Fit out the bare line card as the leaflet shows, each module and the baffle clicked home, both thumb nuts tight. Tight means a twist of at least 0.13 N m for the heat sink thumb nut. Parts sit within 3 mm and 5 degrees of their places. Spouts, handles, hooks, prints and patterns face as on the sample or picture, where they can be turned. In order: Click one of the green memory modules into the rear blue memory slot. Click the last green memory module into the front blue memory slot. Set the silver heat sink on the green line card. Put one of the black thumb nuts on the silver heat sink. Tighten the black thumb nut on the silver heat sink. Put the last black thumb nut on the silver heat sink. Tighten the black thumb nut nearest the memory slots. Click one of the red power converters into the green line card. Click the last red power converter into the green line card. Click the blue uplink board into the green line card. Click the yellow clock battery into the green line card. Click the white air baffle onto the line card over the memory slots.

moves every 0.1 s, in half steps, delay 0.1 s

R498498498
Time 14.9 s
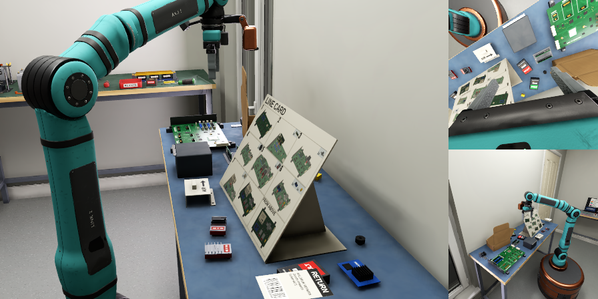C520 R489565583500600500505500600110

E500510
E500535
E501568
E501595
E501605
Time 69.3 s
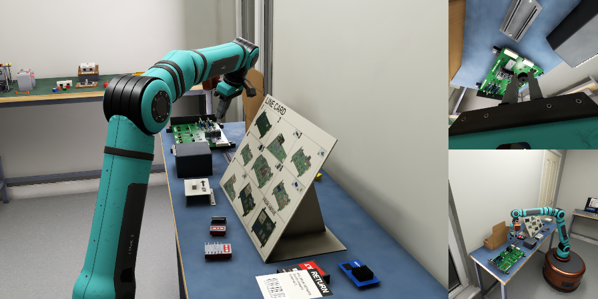C520 R490609621466592520451501413020

R471600577499480503500
R478584560499484503500
R485564540500488500500
R491536519
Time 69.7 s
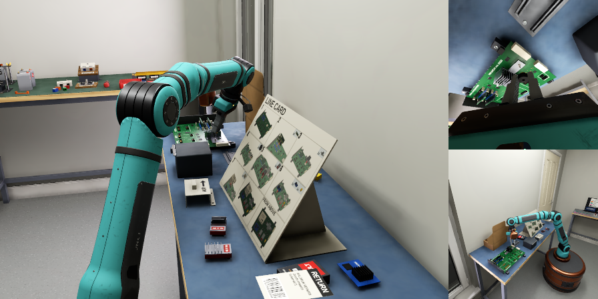C520 R486625633463591516461500408020

hold
hold
hold
hold
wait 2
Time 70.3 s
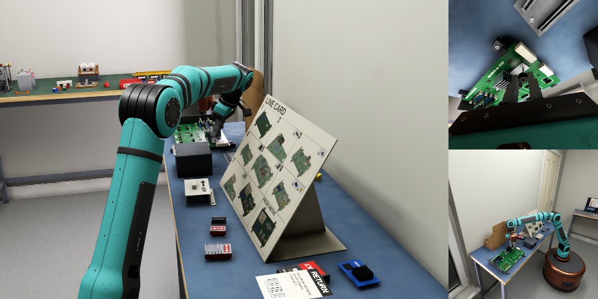C520 R485629635463592515463500407020

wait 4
R500500496
R500504494501500502500
R500506494
R499508496
R499510498
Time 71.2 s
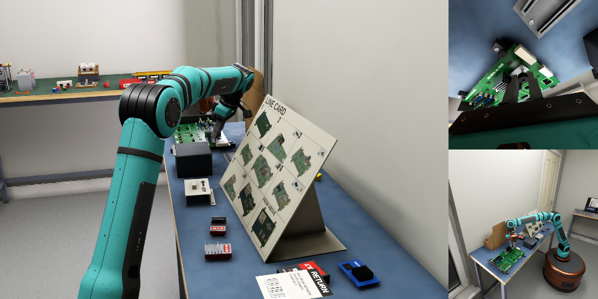C520 R486630635462591515463500407020

R497510499
R499508498
R497504497
hold
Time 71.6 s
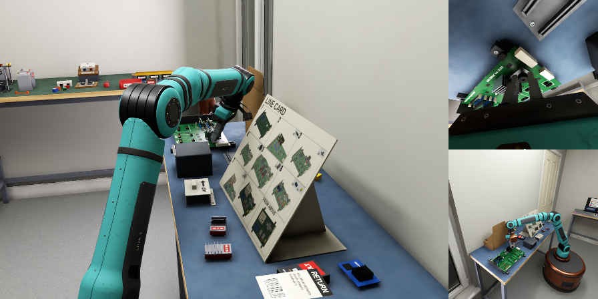C520 R486632635462591515463500407020

hold
R499500498500500500510
hold
hold
R497496499
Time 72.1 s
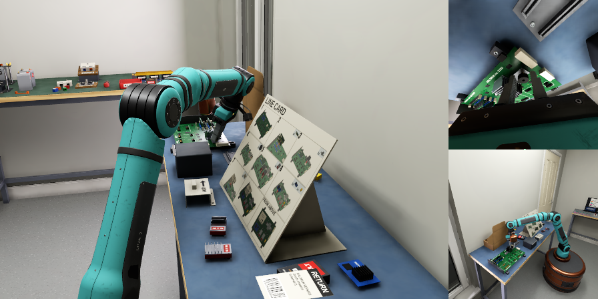C520 R486632635462591515463500407029

R497496499499500498500
R497496499496500491500
R497498497492500480500
R497498497488500470500
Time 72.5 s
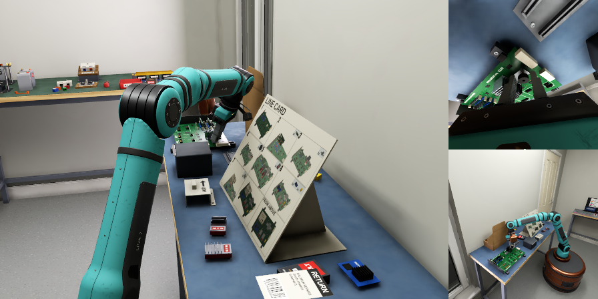C520 R486632635464592514463500407029

R499498496485500463500
R499498498484500459500
R499498498483500457500
R499498498485500463500
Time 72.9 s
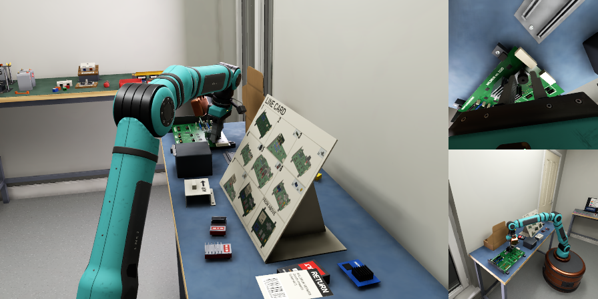C520 R486633634483598507463500407029

R499496498490492470500
R499496498496454480500
R499496498500410489500
R499496498501374496500
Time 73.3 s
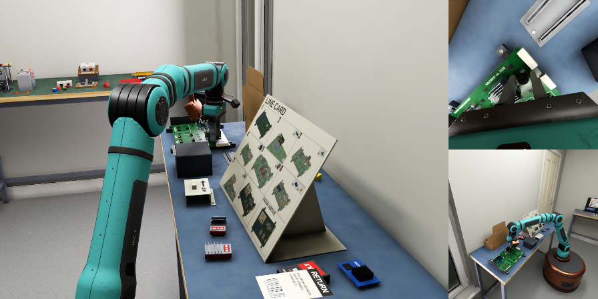C520 R486633634499600501475500403029

R500496498500360498500
R498496498500354500500
R498498500500360500500
R498498499500396500500
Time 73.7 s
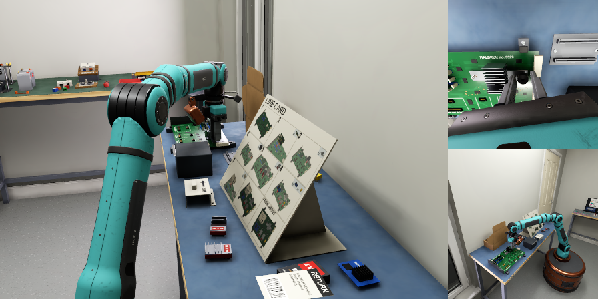C520 R486632634499600500549500413029

R498498499500440500483
hold
R497496497499492499500
hold
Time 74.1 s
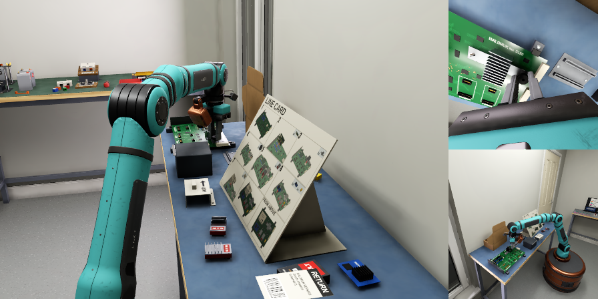C520 R486633635499600500577501436021

R497496497500508500500
R497498497500546500500
R497500497500592500500
R499500496499626499500
